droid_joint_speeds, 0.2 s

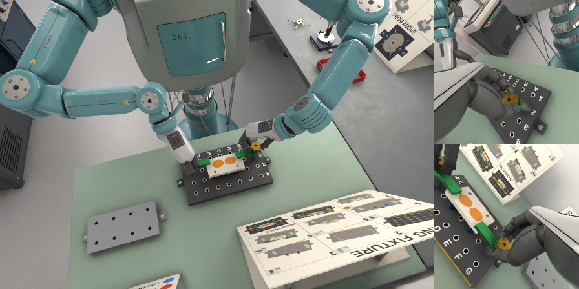R joints 75 42 -90 123 33 -73 73, 453 -108 91, -1 0 -100, 97 26 -1, 20, tips 15 28 124, 24 63 125, 6 65 125. L joints 89 34 -100 86 121 -61 -76, 454 102 91, 1 0 -100, 42 91 0, 20, tips 17 -29 124, 23 -64 125, 6 -64 125. Torso joints 306. Base. Camera 777 -79 719, -50 9 -86, 26 97 -4

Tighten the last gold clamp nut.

[-0.21, -0.63, 0.18, -0.18, -0.18, -1.58, 1.68, 0.94, 0.000, 0.000, 0.000, 0.000, 0.000, 0.000, 0.000, 0.000, 0.000, -0.06, -0.68, 0.12, -0.91, 0.07, -1.33, -1.69, 0.94, 0.000, 0.000, 0.000, 0.000, 0.000, 0.000, 0.000, 0.000, 0.000, 0.003, 0.000, 0.000, 0.00]
